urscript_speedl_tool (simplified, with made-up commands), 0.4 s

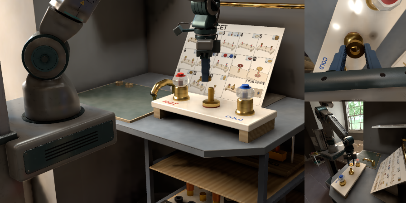R 155 340 1341, 0 100 1, 20 -1 98, 34. Base. Camera 496, -1 30 95, 100 4 0

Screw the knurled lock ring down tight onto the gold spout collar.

speedl(in_tool([-0.037, -0.013, 0.032, 0.02, 0.01, -0.02]), a=5)
rq_move(253)
set_base([0.000, 0.000, 0.000])
